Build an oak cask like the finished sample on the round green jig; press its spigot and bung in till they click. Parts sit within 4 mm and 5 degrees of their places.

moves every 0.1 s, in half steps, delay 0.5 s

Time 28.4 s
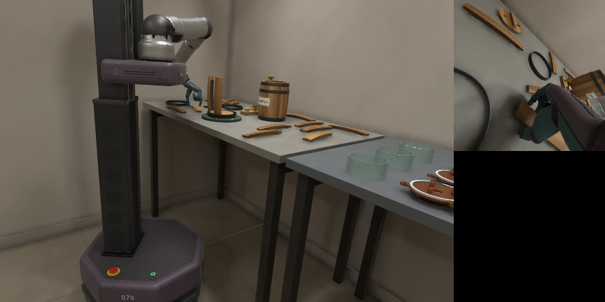C517 R455564679504598483597500525030t515515625i515576625m506544574r490540566l479539560e468464615

R498494498t500505500i500495500
R501474496504500501500t500503499i500496499
R501450494510500501500t500508498i501491497m500500498r500500498l500501498
R501424492514500502500t501514497i502486496m500500497r500500497l500500497
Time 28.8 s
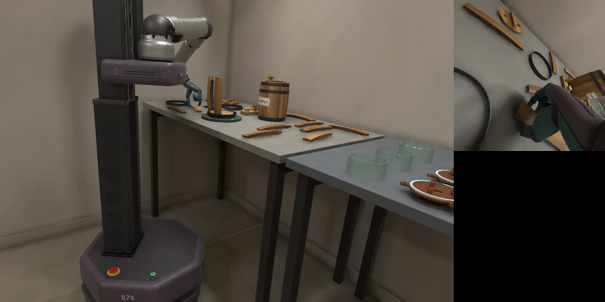C517 R456564679504598483597500525024t515519625i515571626m506544574r490540566l479539560e468464615

R502410488516500504500t501515497m500500497l501500497
R502404484516500504500t501515497i501487497m500500497r500500497l501500497
R505402480518500504500m500500497r500500497
R505404474520500505500t501512498i501488497m500500497l500500498
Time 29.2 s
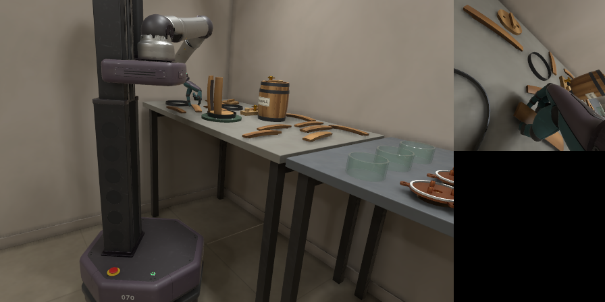C517 R456561679504599484597500525021t515520625i515569626m506544574r490540566l479539560e468463615

R508406467521500507500t501514497i502486496m500500497r500500497l500500498e540430441
R510414457525500507500m500500497l500500498
R512422451527500508500m500500497r500501497l500501498
R509424459521500507500i502487497m500500497l500501498
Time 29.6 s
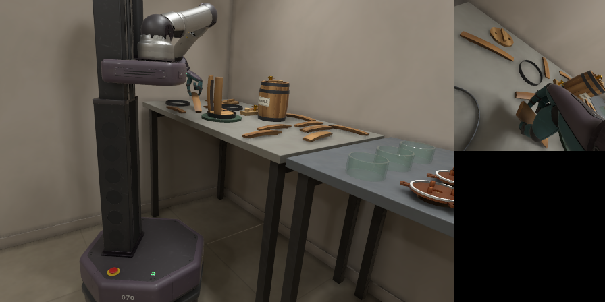C517 R456546678502600494597500525019t515522624i515568625m506544570r490540562l479539556e473451609

R506424472512500504500
R502430486m500501498r499501498l500501499
R499440494
R498462498
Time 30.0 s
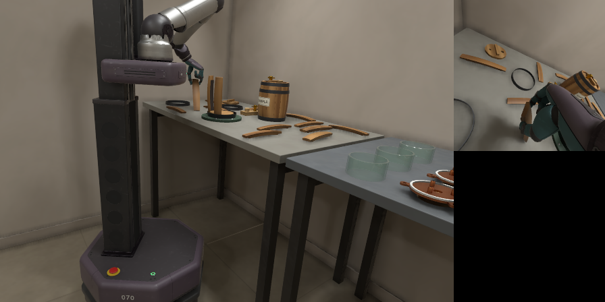C517 R457529672498600509597500525018t515522624i515567625m506544567r490540559l479539553e480438599

Rm500500499r500502499l500501499
R500494498
hold
R498498498502500500500
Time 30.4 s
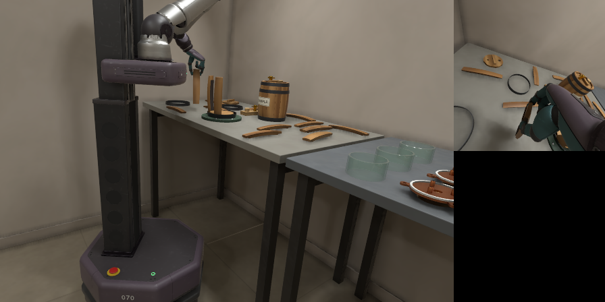C517 R458517668496599517597500525018t515523624i516567625m506544564r490541557l479541552e483427588

hold
hold
R519498478502498500500t501516497i501485496
R542498455506494501500t502519495i502481494
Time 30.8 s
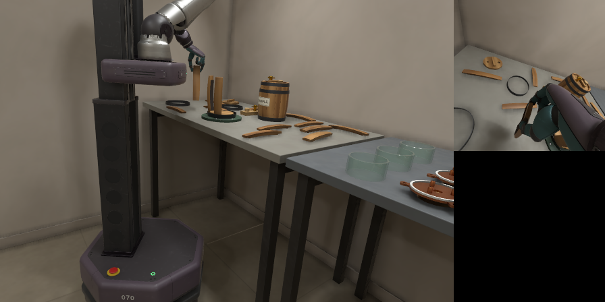C517 R459513668496599516597500525018t515523624i516567625m506545563r490543556l478542551e483425586

R572496425510490503500t502520495
R591496403511486506500t502522494i503479493e555464370
R606498387511486506500e553466344
R610500381513484506500
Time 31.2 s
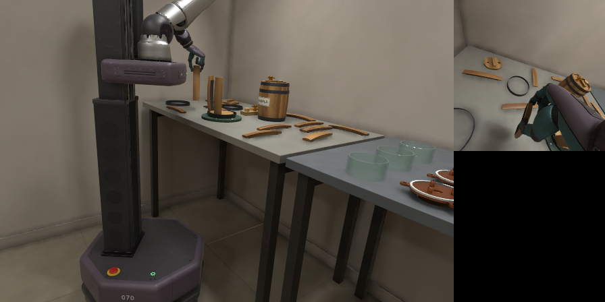C517 R458513668496598517597500525018t515523624i516567625m506545563r490543556l478542551e483425586

R611500379513484506500
R609500377513484506500
R604500372513484506500e494492318
R594500365513484506500e476500317
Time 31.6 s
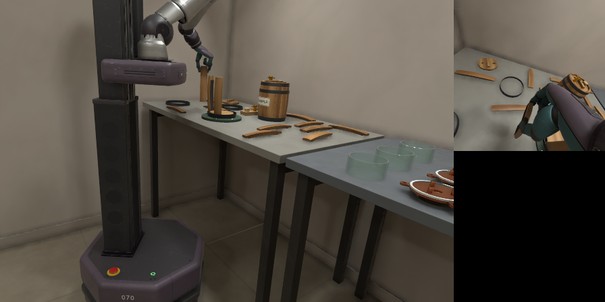C517 R472513655492597522595500532017t515523624i515566625m506545563r490543556l478542551e489420571

R581500359513486508500e452500326
R569500358513486508500e427488351
R558500366511486508500e406464405
R550500378511488508500e389432483
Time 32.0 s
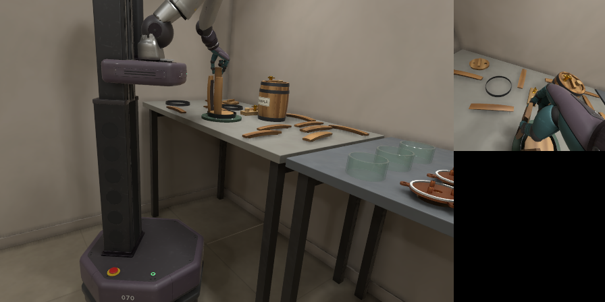C517 R491513634486595529591501541017t515523624i515566625m506545563r490543556l478542551e494414539

R546498395511490506500e398422541
R538498412509490505500
R517502446508492503500
R495508479504494503500
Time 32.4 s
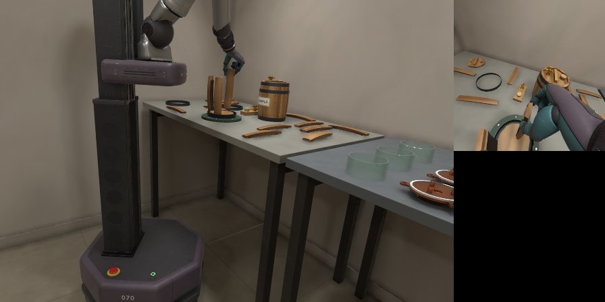C517 R505513609479591535587501550017t515523624i515566625m506545563r490543556l478542551e487414508

R477512509502496502500t500519495i503481494
R472510529t501521494i504479493
R474508531
R479506525
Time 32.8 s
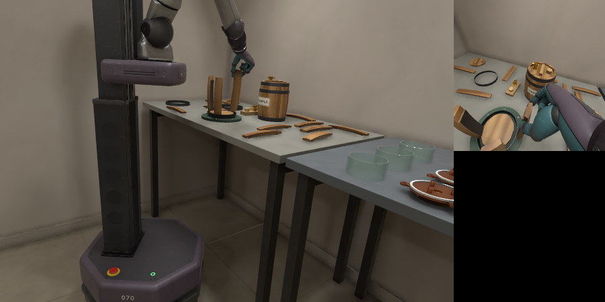C517 R513513591473588539583501555017t515523624i515566625m506545563r490543556l478542551e470402509

hold
R491500505
R496498501
hold
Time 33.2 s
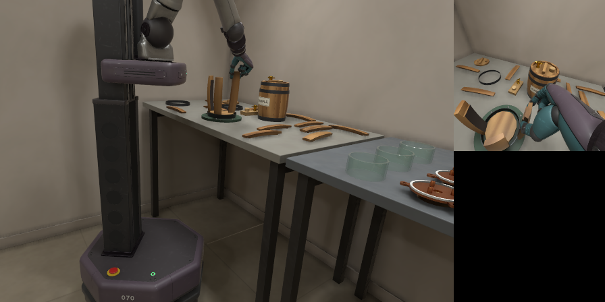C517 R510515592471587539582501557017t514523624i516567625m506545563r490543556l478542551e471404506

hold
hold
hold
hold
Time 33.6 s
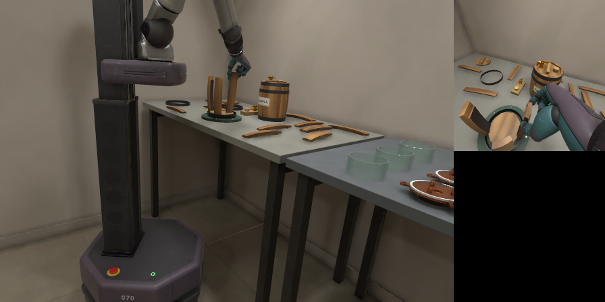C517 R508516595471587539582501557017t514524624i516567625m506545563r490543556l478542551e475409501

hold
R496500499t503521495
hold
hold
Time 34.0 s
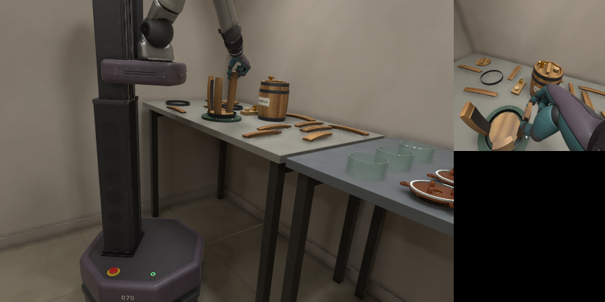C517 R508516595471587539582501557017t514524624i516567625m506545563r490543556l478542551e476409501

R498498498
hold
R499502496
R499506490502504498500
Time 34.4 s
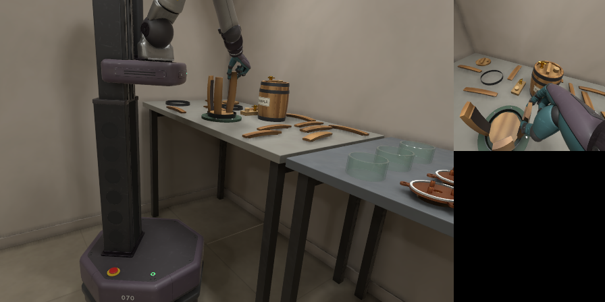C517 R508516595471587539582501557017t514524624i516567625m506545563r490543556l478542551e476409501

R502506488502506498500e525568419
Rt504521494e519558434
R501506494e515540464
R498514500e522544469
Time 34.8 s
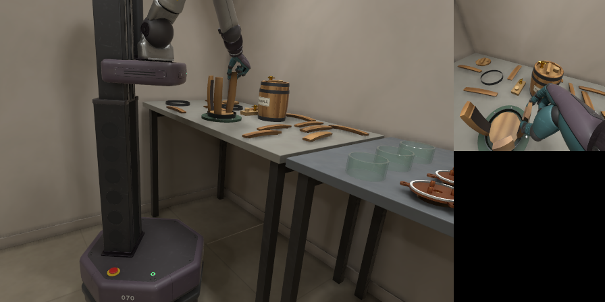C517 R508516595471587539582501557017t515524624i516567625m506545563r490543556l478542551e476409501

R498516500e523542475
Re514528484
Re505510495
R496500499
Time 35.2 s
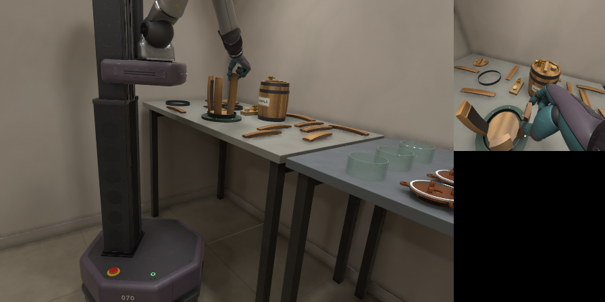C517 R508517593473587541583500555017t515524624i516567625m506545563r490543556l478542551e479418490

hold
hold
hold
R496504503499498496500
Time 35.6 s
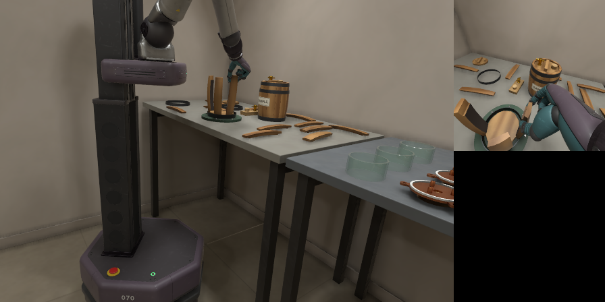C517 R509520593473587541583500555017t516524624i516567625m506545563r490543556l478542551e482425485

R491508507497498494500
R491514509495496493500
R493514507495498495500
R495512505
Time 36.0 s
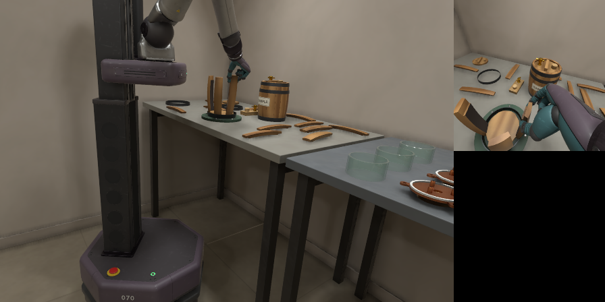C517 R508520593473587541583500555017t516524624i516567625m506545563r490543556l478542551e483426485

R496508501498500498500
hold
hold
hold
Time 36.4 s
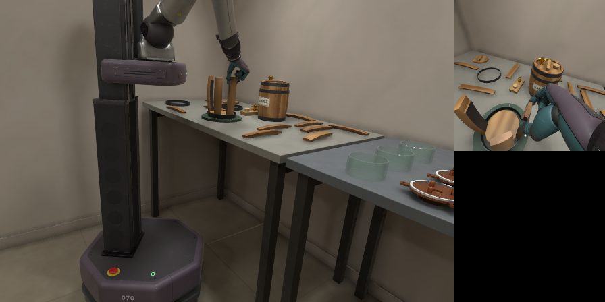C517 R508522595475589539582499557017t516524624i516567625m506545563r490543556l478542551e485431483

Rt501516496i501484495
R498496500t500505499i500494499
R498474500t500499500i500501500
R498452500t500497500i501503500
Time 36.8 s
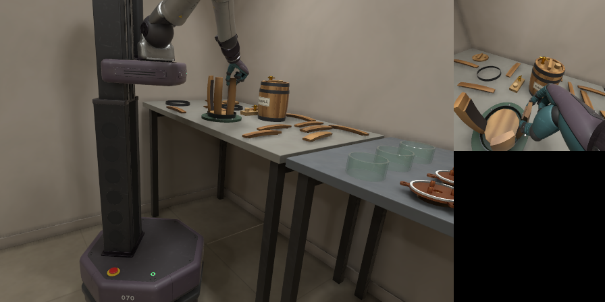C517 R507523595476590537582498557017t517524624i516567625m506545563r490543556l478542551e488434483

R498434498t501496500i501505500e425388549
R502430498498502498500t500486500i500516500m500499505r500498504l500498504e423408536
R511440495497506496500t499488500i499515500m500498507r500499504l500499503e433428534
R526466489489516492500m500498508r500498507l501498506e437420566
R543496479479528489500m500500506r500500504e456426587
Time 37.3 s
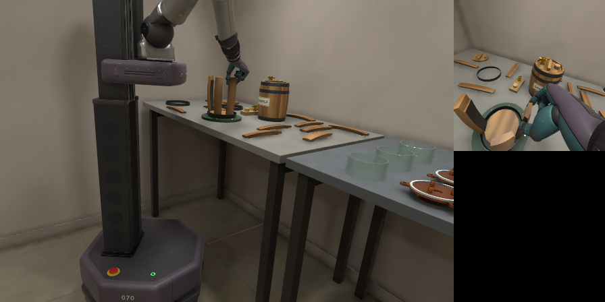C517 R507521595476590537582498557020t516522624i516568626m506545563r490543556l478542551e487431483

R566522472468540486500m500501505r500500504l500500503e497456584
R585538467462550483500t499500500r500500502l500500502e541490570
R606548459458558484500r500500502l500500502e576514568
R617554455455564488500l501499502e597534573
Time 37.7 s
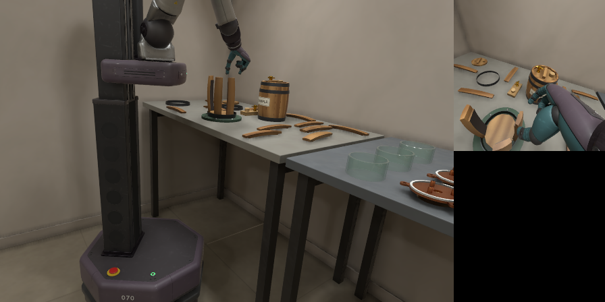C517 R509510594479591536584498555038t516510624i516583625m506543568r490542559l478541554e474414491

R623560452459568493500r500499501e609552573
R624564450466570498500r500499501e608566569
R624566448476570501500r500499501e602576556
R622566445486570502500e591584544
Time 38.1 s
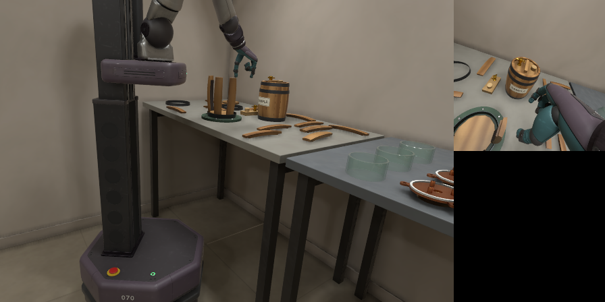C517 R522514589493598521595500533040t515509624i516584625m506544574r490541564l478540558e472405505

R623568441496570501500
R623568440506570497500
R623568440515570492500
R619568439520568486500
